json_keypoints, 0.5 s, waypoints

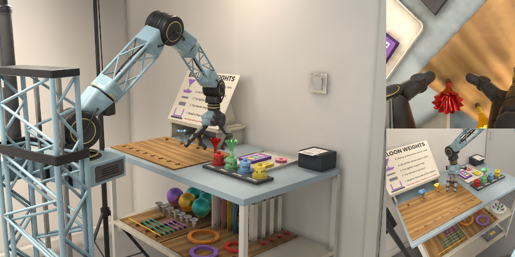R 774 -109 51, 0 0 -100, -45 89 0, 62, tips 0 -44 169, 30 125 157, 0 42 171, -30 125 157. Camera -1036 -1296 584, 79 57 -20, 58 -81 -1
{"arm": {"points": [774.6, -109.4, 171.2, 792.6, -145.9, 51.1, 755.5, -72.8, 51.3], "thumb": [0.0, -43.5, 168.8], "index": [30.3, 124.5, 156.9], "middle": [0.0, 41.8, 171.0], "ring": [-30.3, 124.9, 156.8]}}

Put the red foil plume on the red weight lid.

{"arm": {"points": [776.4, -107.9, 165.9, 795.0, -143.7, 45.9, 758.2, -71.7, 46.0], "thumb": [0.0, -42.2, 166.3], "index": [30.3, 124.0, 157.5], "middle": [0.0, 40.2, 168.5], "ring": [-30.3, 125.4, 155.9]}}
